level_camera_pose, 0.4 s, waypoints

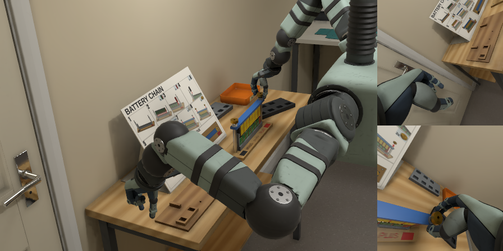R 225 683 1654, 0 100 1, -50 0 86, 34, tips 12 16 104, 20 63 105, 6 63 105, -9 34 55. L -140 629 880, 0 100 0, 64 -1 -77, 16, tips 13 -19 105, 13 -60 105, 5 -36 62, -9 -34 55. Base. Camera 1623, -3 43 90, 100 7 0
R556671664500600501450500586034t500500500i500500500m500500500r500500500 L465657470500600500564499423016t500500500i500500500m500500500r500500500 B500500500

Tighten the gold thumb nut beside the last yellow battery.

R556671664500600501401500516034 L465657470500600500564499423017i500501500r500500499
